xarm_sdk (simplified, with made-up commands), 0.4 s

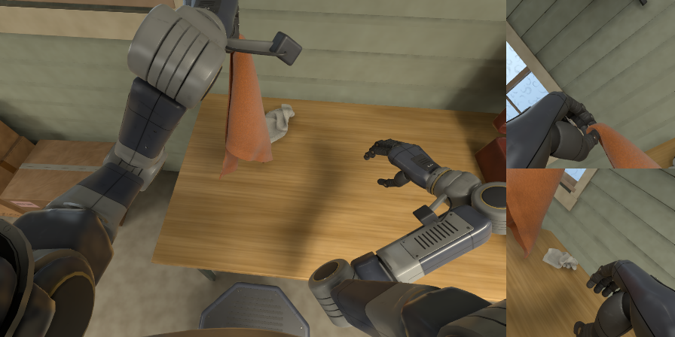R 453 -270 1001, 36 21 -91, 78 46 42, 54, tips 15 12 124, 21 82 126, 4 81 125, -13 82 121, -28 84 110. L 512 87 1273, 60 0 -80, -80 -5 -60, 0, tips 18 -46 121, 20 -62 126, 4 -58 124, -12 -54 122, -27 -56 109. Base. Head 6 57. Camera 103 7 1502, 54 5 -84, 10 -99 0
right.set_servo_cartesian([452.5, -270.0, 1001.3, 155.1, 0.0, 120.4])
right.set_gripper_position(478)
right.move_thumb(14.8, 12.4, 124.3)
right.move_index(21.3, 81.5, 125.6)
right.move_middle(3.6, 81.3, 125.5)
right.move_ring(-12.8, 82.1, 121.3)
right.move_little(-27.9, 84.1, 109.6)
left.set_servo_cartesian([512.1, 86.9, 1273.5, -143.4, -1.6, -87.6])
left.set_gripper_position(0)
left.move_thumb(18.3, -46.0, 120.9)
left.move_index(20.0, -62.1, 125.7)
left.move_middle(4.5, -57.5, 124.3)
left.move_ring(-12.3, -53.8, 121.7)
left.move_little(-27.0, -55.6, 109.3)
base.move(0.0, 0.0, 0.0)
head.move(5.8, 57.3)

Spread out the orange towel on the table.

right.set_servo_cartesian([452.5, -270.2, 1001.2, 155.1, 0.0, 120.4])
right.set_gripper_position(477)
right.move_thumb(14.8, 12.6, 124.3)
right.move_index(21.2, 80.9, 125.6)
right.move_middle(3.7, 81.0, 125.5)
right.move_ring(-12.7, 81.5, 121.4)
right.move_little(-27.8, 83.5, 109.6)
left.set_servo_cartesian([516.4, 76.1, 1317.6, -139.5, -1.5, -93.8])
left.move_thumb(18.5, -63.6, 111.9)
left.move_index(20.5, -44.4, 119.2)
left.move_middle(4.8, -51.0, 121.3)
left.move_ring(-12.3, -53.7, 121.7)
left.move_little(-27.1, -55.5, 109.3)
